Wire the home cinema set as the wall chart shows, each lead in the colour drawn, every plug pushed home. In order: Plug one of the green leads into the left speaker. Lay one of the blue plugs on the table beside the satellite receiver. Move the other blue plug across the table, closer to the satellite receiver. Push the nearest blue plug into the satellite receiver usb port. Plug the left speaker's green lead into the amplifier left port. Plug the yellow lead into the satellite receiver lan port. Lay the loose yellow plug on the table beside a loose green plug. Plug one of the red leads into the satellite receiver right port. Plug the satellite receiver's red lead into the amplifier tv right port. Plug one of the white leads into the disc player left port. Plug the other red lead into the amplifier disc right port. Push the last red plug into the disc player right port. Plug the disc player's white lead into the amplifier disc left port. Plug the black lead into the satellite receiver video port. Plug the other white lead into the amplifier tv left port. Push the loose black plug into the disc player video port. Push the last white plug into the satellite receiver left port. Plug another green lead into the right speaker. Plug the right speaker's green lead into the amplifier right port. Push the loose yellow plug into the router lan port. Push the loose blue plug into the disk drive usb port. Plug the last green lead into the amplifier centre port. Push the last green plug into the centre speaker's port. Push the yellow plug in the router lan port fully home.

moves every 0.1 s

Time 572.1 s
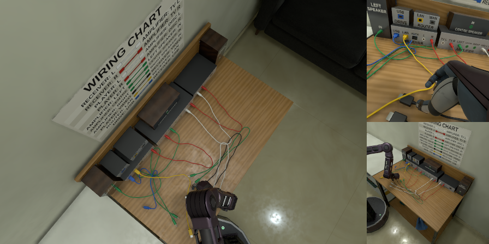C575 R515793236458587473446500584016t512520604i512560605m506537563r491534556l482533550e515700231

hold
R499501499t500498500i500501500
R496510497500499500500
R494521496500498500500
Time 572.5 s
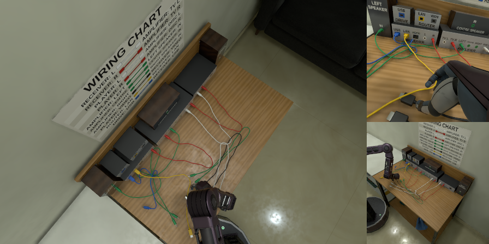C575 R514796236459587472445500583018t512518604i512561605m506537563r491534556l482533550e516701231

R494524497
R495521497501499500500
R497516498
R499512498500500500500
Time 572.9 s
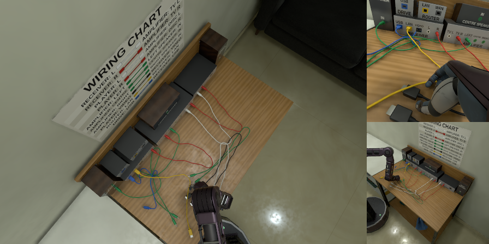C575 R512805235459587472444500583018t512518604i512561605m506537563r491534556l482533550e520708233

R495507495
R490502492
R487501491
R487501491t500499501
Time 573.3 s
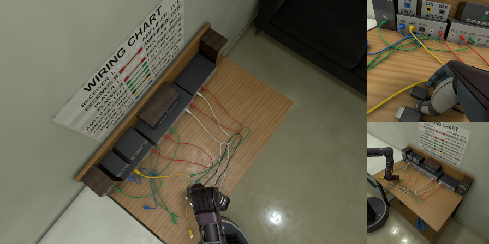C575 R508806232459587472444500583018t513518604i512561605m506537563r491534556l482533550e520708233

R494501496
R502501501
Rt499498500
R502500500i500501501
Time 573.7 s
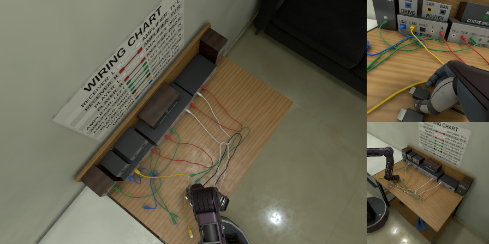C575 R508806233458586472444500583018t514517605i513560605m506537563r491534556l482533550e520708233

hold
Rt497499500
hold
Rt498502500i500498500
Rt499505500i500495500
Ri500494500
Rt499506500i500494500
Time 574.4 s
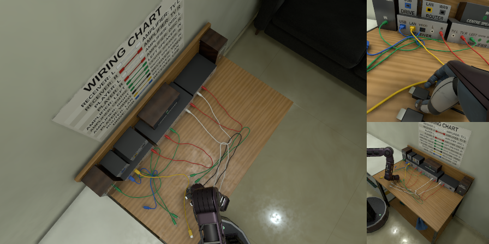C575 R508806233458586472444500583015t514520605i513557606m506537563r491534556l482533550e520708233

Rt499505500i500493500
Rt499505500i500493500
Rt499505499i500492499
Rt500504499i501494498
